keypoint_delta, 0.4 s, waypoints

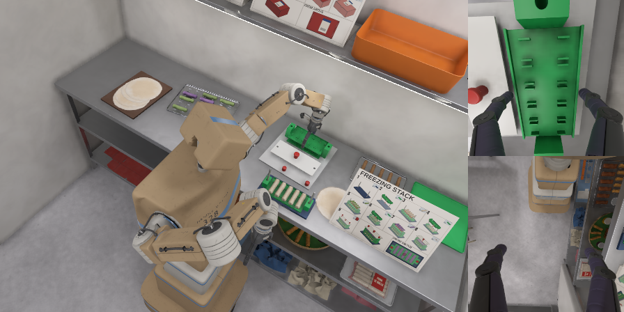R 187 1172 531, 0 100 0, 53 0 85, 126, tips 0 -74 146, 0 74 147. L 525 1358 1233, 0 100 0, 58 0 81, 110, tips 0 63 146, 0 -63 147. Base. Camera 1414, 7 78 62, 100 -9 0

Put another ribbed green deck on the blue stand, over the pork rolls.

R500500500500500500500500500 L500500500494500492506500508t500500500i500506500 B500500500
